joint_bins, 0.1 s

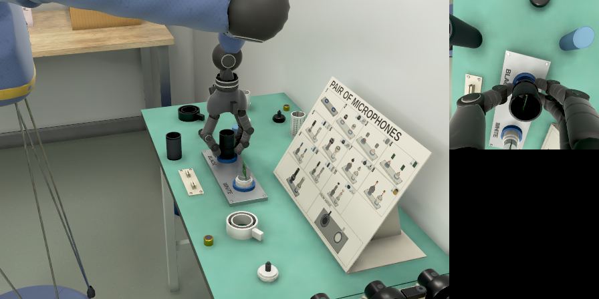R joints 84 39 -108 113 -72 -12 158, 636 -172 848, -1 1 -100, 100 9 -1, 38, tips 0 -31 177, 15 29 178, -15 30 178. Torso joints 795. Base. Camera 138 -1417 1576, 32 82 -48, 93 -37 0

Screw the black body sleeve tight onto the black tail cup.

128 128 128 128 128 128 128 70 128 128 128 128 128 128 128 128 128 128 128 128 128
